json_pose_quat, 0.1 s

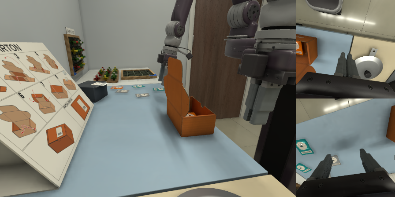R 443 -157 91, 22 -1 -98, 9 100 1, 78. L 380 295 121, 7 0 -100, 2 100 1, 6. Base. Camera 629 529 258, -16 -93 -34, -99 17 -2
{"right": {"position": [0.443, -0.157, 0.091], "rotation": [0.108, 0.043, 0.993, 0.000], "gripper": 0.078}, "left": {"position": [0.380, 0.295, 0.121], "rotation": [0.037, 0.011, 0.999, 0.002], "gripper": 0.006}, "base": [0.000, 0.000, 0.000]}

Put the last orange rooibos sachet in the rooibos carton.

{"right": {"position": [0.463, -0.213, 0.089], "rotation": [0.124, 0.052, 0.991, -0.004]}, "left": {"gripper": 0.008}}
